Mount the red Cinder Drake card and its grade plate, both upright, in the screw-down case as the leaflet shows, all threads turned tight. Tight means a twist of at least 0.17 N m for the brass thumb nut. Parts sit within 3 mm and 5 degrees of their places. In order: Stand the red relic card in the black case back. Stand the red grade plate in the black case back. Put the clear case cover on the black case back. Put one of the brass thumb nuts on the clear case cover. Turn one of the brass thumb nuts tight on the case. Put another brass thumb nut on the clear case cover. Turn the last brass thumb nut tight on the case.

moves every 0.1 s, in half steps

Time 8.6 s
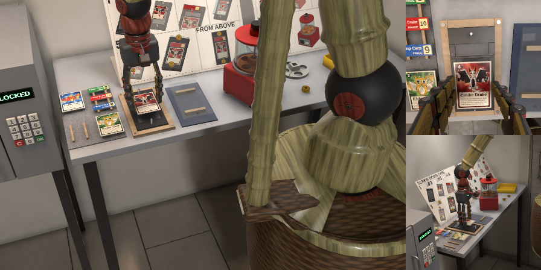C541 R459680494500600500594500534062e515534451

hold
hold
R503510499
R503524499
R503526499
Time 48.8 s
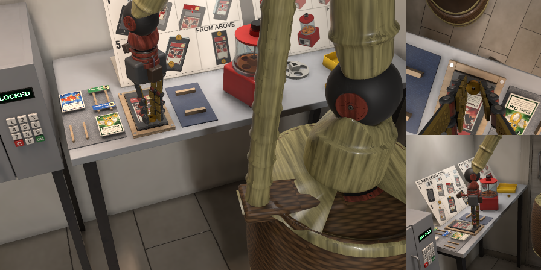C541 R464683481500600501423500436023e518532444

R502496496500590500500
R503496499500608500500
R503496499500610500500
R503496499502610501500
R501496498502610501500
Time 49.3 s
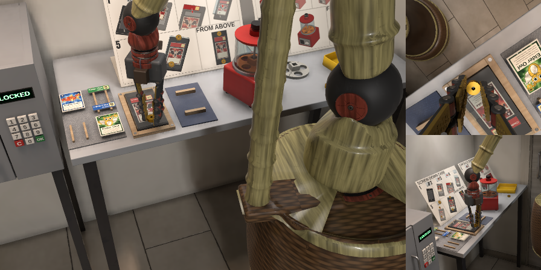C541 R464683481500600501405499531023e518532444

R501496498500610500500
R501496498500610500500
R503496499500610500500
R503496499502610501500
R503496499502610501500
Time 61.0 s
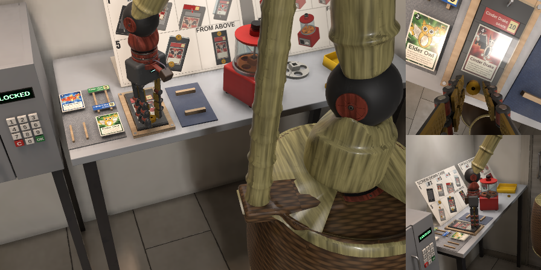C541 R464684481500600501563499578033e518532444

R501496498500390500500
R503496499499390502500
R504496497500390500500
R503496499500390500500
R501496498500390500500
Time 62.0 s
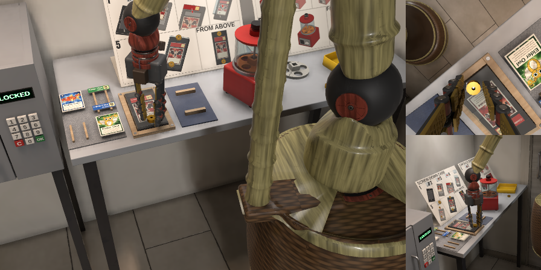C541 R464683481499600501402499519033e518532444

R503498499500392500500
R504498497500390500500
R504496497500396500486
R501496498500434500500
R501496498500474500500
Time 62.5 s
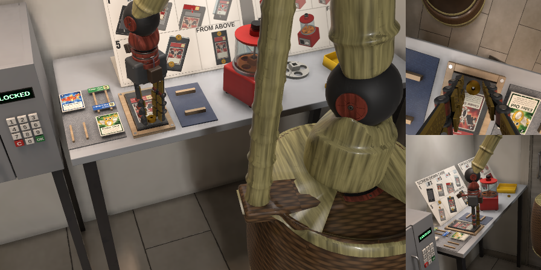C541 R464683481499600501423500436033e518532444

hold
hold
hold
hold
hold
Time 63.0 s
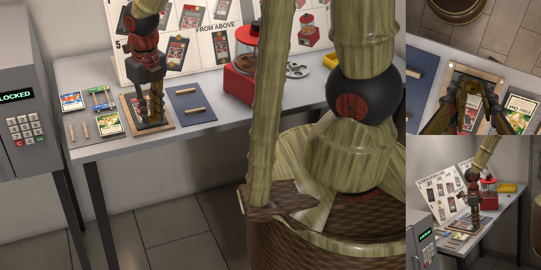C541 R464683481500600501425500434023e518532444

hold
R503496499500544500500
R503496499502590501500
R503496499502608501500
R504496497500610500500
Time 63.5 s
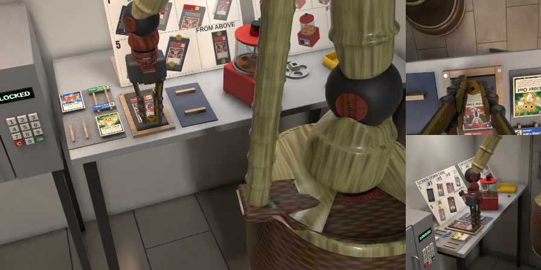C541 R463683481499600501402500481023e518532443

R504496497500610500500
R504496497500610500500
R504496497500610500500
R503496499502610501500
R503496499502610501500
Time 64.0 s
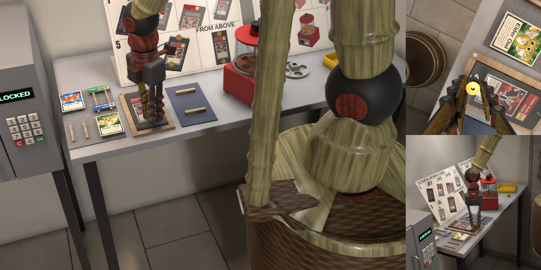C541 R464683481500600501433499574023e518532443

R503496499502610501500
R503496499500610500500
R503496499499608502500
R501496498501608503500
R501496498502610501500
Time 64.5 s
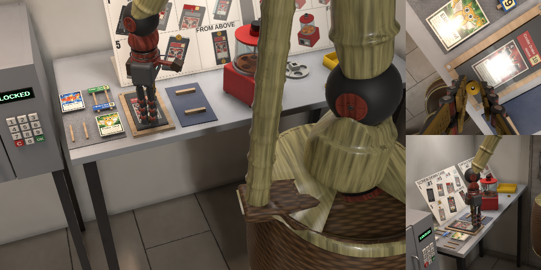C541 R464683481500600501527499596023e518532443

R501496498500610500500
R501496498500610500500
R503498499502610501500
R503498499502610501500
R503498499502610501500
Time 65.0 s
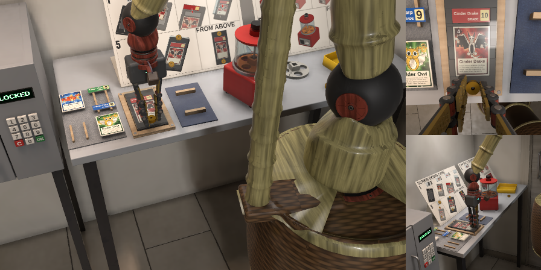C541 R464684481500600501596499526023e518532444

R503498499502610501500
R503498499502610501500
R501498498502610501500
R501498498502610501500
R501498498502610501500
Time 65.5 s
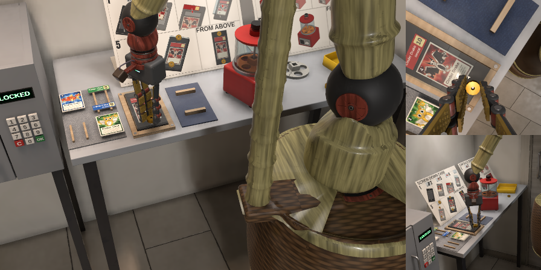C541 R464684481501600501572500431023e518533444

R503498499501610503500
R503498499501608503500
R503498499502608501500
R503498499502604501510
R503498499500570500500
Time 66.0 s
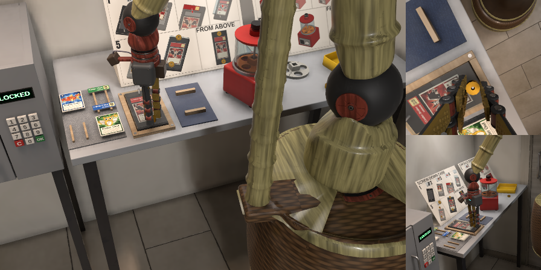C541 R464684481500600501481501402023e518532444

R503498499500530500500
hold
hold
hold
hold
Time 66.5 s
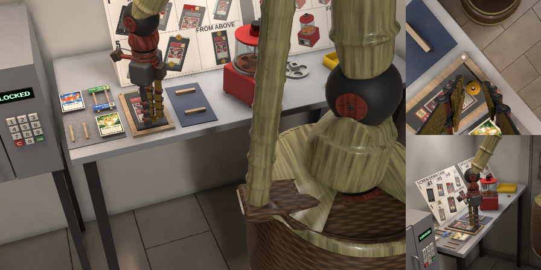C541 R464684481500600500468500405033e518533444

hold
hold
R501496498500456500500
R501496498500410500500
R503496499500392500500
R503496499500390500500
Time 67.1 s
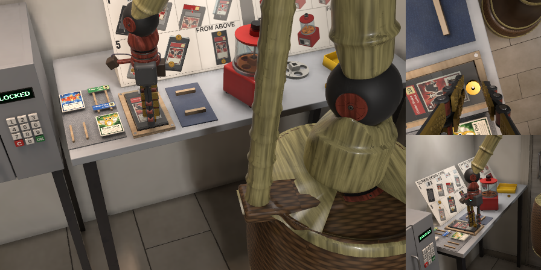C541 R464684481500600501520501402033e518533444

R504496497500390500500
R502496496499390502500
R501496498499390502500
R503496499500390500500
R503496499500390500500
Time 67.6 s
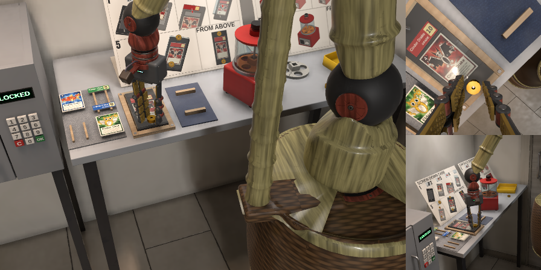C541 R464684481499600500594501467033e518532444

R503498499500390500500
R503496499500390500500
R503496499500390500500
R501496498499390502500
R501498498499390502500
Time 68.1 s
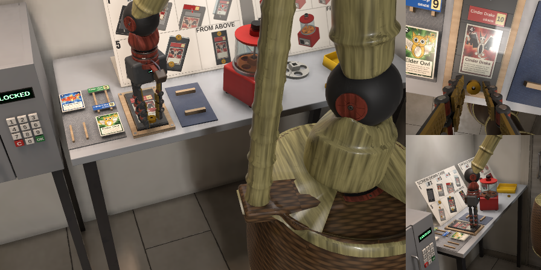C541 R464684481499600500577500563033e518532444

R503498499500392500500
R504496497500392500500
R504496497500390500500
R503496499502390501500
R501496498502390501500
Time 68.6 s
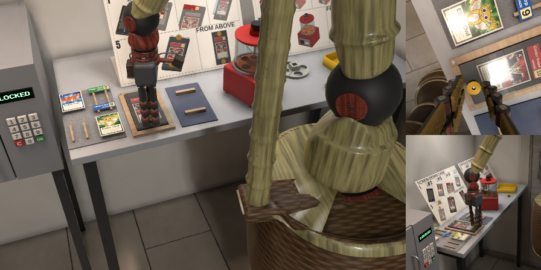C541 R464684481500600500486500599033e518533444

R501496498500390500500
R501496498500390500500
R503498499500390500500
R504498497500390500500
R504496497500390500500
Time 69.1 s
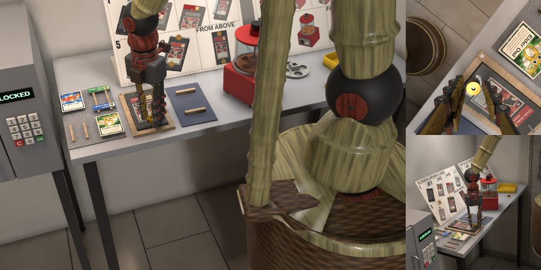C541 R464684481500600500408500539033e518533444

R501496498499390502500
R501496498499390502500
R503496499500390500500
R503496499500398500467
R501496498500434500500
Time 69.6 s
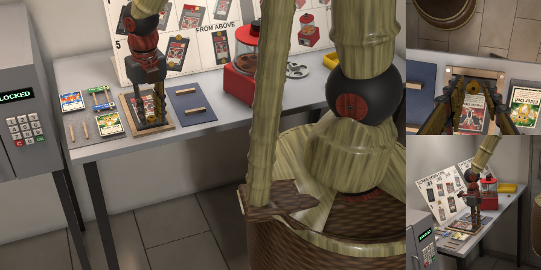C541 R464684481500600500418500443033e518533444

R501496498500474500500
hold
R504498497
hold
hold
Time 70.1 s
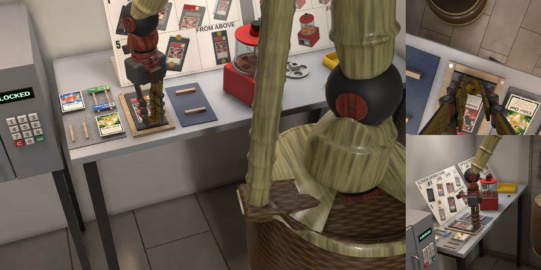C541 R464684481500600500425500434023e518533444

R503496499
hold
hold
R503496499502544501500
R503496499502588501500
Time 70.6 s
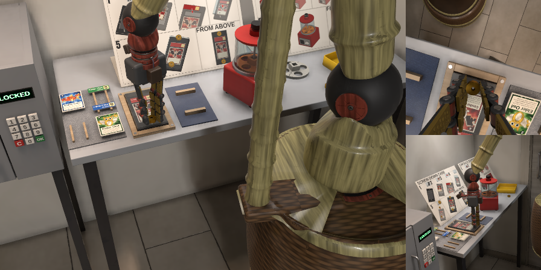C541 R464684481500600501417500444022e518533444

R503496499500606500500
R503496499500608500500
R503496499500608500500
R504496497500608500500
R504496497500608500500
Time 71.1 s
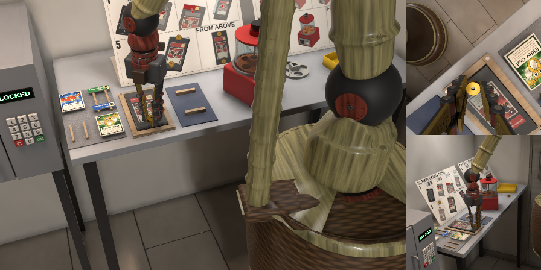C541 R463684481500600500408500540022e518533444

R504496497500608500500
R504496497500608500500
R504496497500608500500
R503496499500606500500
R503496499500606500500
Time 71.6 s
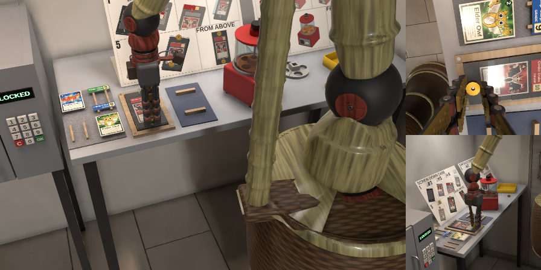C541 R464684481499600500484500599022e518533444

R503496499500608500500
R501496498500608500500
R501496498500608500500
R501496498500608500500
R503496499500608500500
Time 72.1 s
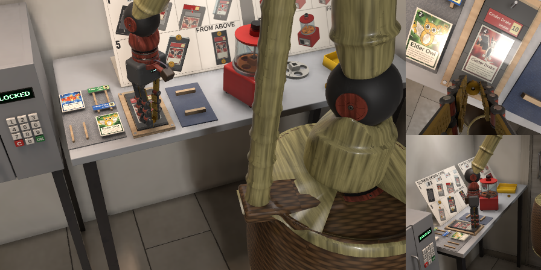C541 R464684481499600500575500566022e518533444

R503496499500608500500
R503496499500608500500
R501496498500602500500
R501496498500576500500
R501496498500550500500
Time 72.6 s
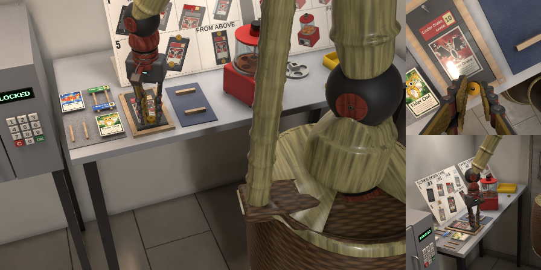C541 R464684481499600501598501482022e518533444

R503496499500536500500
R503496499500532500500
R503496499500532500500
R503496499500532500500
R503496499500534500500
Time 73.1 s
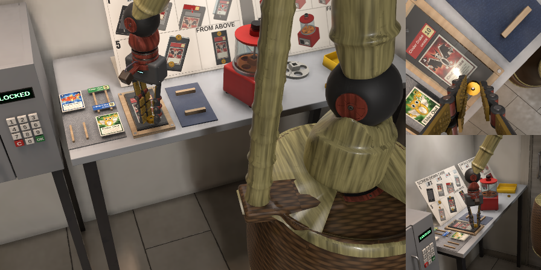C541 R464684481499600501588501452022e518533444

R503496499500534500500
R501496498500532500500
R501496498500532500500
R503496499500524500500
R503496499500516500500
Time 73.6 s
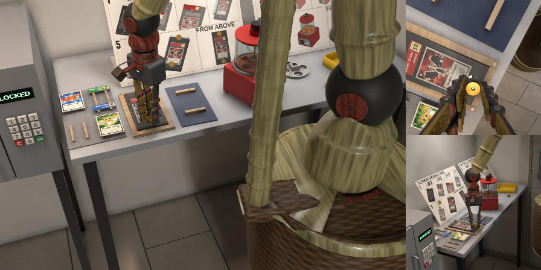C541 R464684481499600501572501430022e518533444

R503496499500514500500
R503496499500496500500
hold
hold
hold
hold
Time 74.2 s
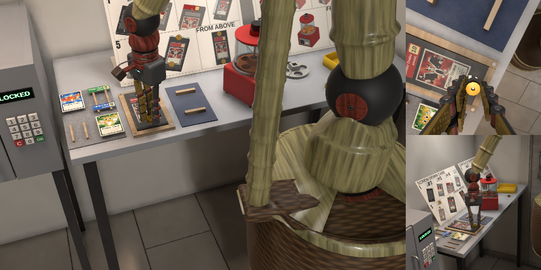C541 R464684481499600501571501429022e518533444

R501496498500512500500
R501496498500524500500
R503496499502520501500
R503496499
hold
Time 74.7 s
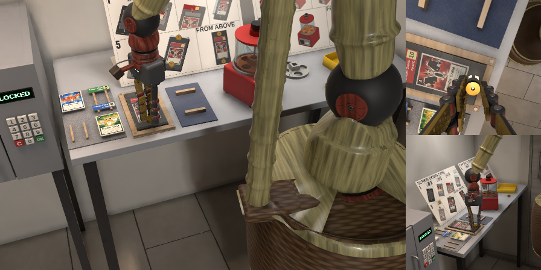C541 R464684481499600501563501422022e518533444

R503496499500502500500
hold
R503496499500502500515
hold
hold
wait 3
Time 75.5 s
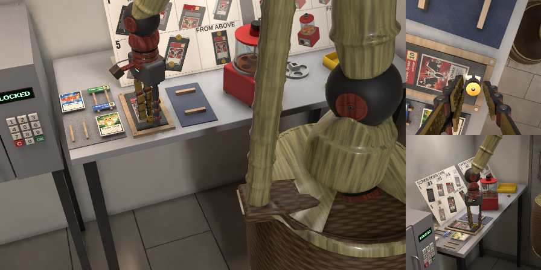C541 R464684481499600501562501422037e518533444

hold
hold
R510474498
R521452500500498500500
R543442500502490501500
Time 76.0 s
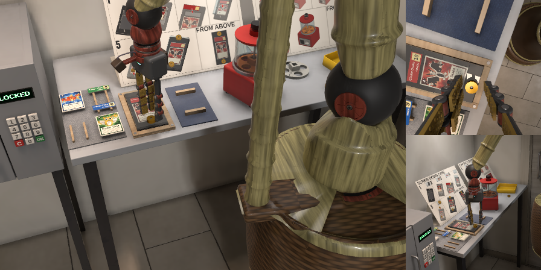C541 R466678481499600501563501423037e522529442

R568446500500482500500
R587448503498476499500
R599452505498472499500
R606458505500470500500
R606462505501472498500
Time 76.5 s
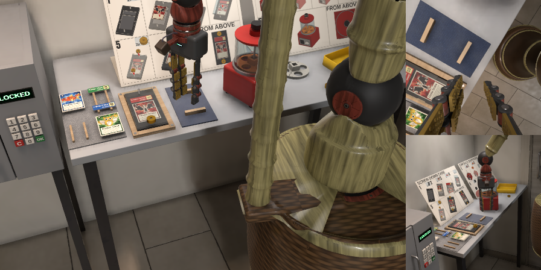C541 R491666482498600501580502440037e541519435

R605468504499472497500
R602472505499468497500
R601474506499464497500
R605474506501462498500
R610476507501462498500
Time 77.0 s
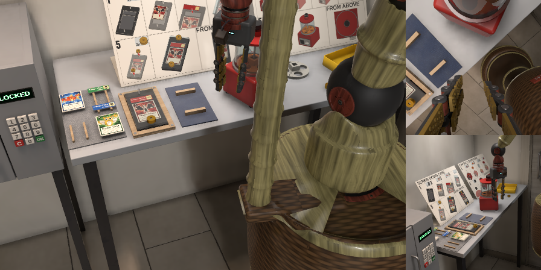C541 R519659484498600500595502467037e558513426

R612478508499462497500
R612482512500462496500
R610486518502462496500
R608492526502462496500
R605498536502462496500
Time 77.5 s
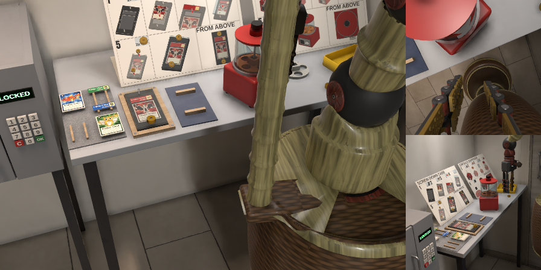C541 R548656489498600500600502502037e567511419

R603506546500466496500
R598512555499472497500
R593518563501474498500
R588524568502476496500
R584530572502476496500
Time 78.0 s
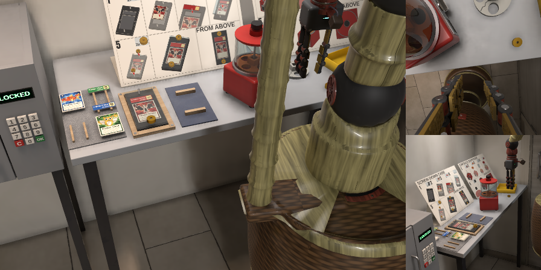C541 R572661505498600499596502527037e571513433

R578534576502474496500
R573536575502470496500
R568540573502470496500
R563548565504480497500
R556554557504490497500
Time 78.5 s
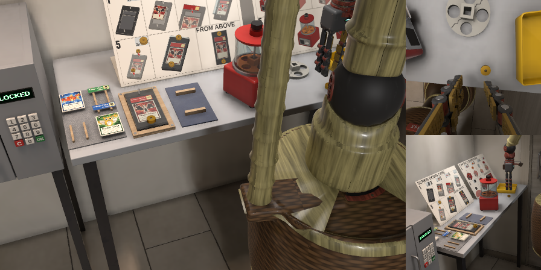C541 R590672524499600499588502547037e578522455

R537550538
R519540519
R506522506
hold
hold
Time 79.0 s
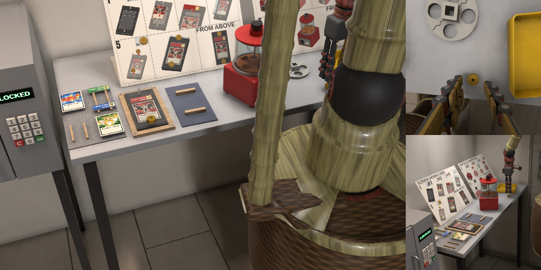C541 R594680528500600500588500548037e582528464

hold
hold
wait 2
R498498499
hold
hold
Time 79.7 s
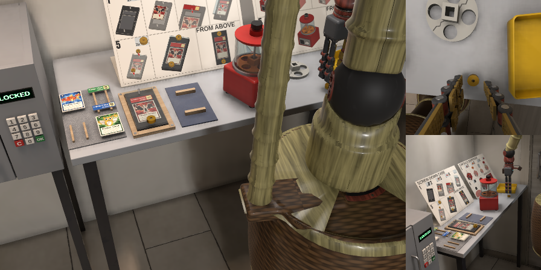C541 R594680528500600500588500548037e581529464

hold
R499512497
R499528497500502500500
R499530497
R501522498
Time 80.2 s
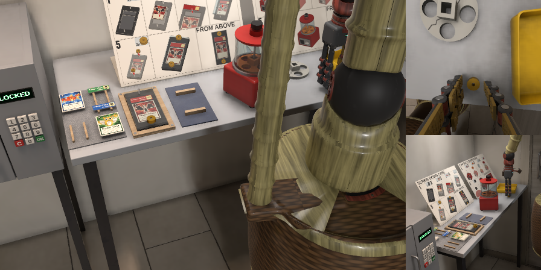C541 R594685528500600500588500547037e582531467

R501516498
R500514496
R499508497
R499502497
hold
hold
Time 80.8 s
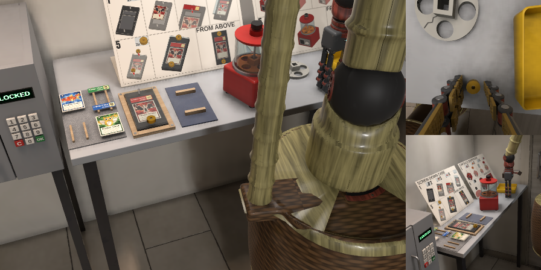C541 R594688528500600500588500548037e582533469

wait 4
R499496497
hold
hold
hold
R501498498500500500481
hold
hold
hold
R499496497
hold
